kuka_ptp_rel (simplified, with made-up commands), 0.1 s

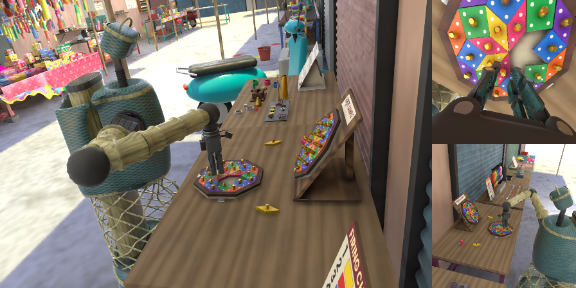R joints 153 77 35 138 -76 -87 42, 466 -356 65, -2 0 -100, 20 -98 0, 26. Torso joints 460. Base. Camera 621 -1534 707, -11 91 -41, 99 5 -15

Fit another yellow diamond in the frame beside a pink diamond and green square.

PTP_REL {A1 0.45, A2 0.38, A3 -0.22, A4 -1.63, A5 -0.07, A6 -0.77, A7 0.23}
GRIP(28.8)
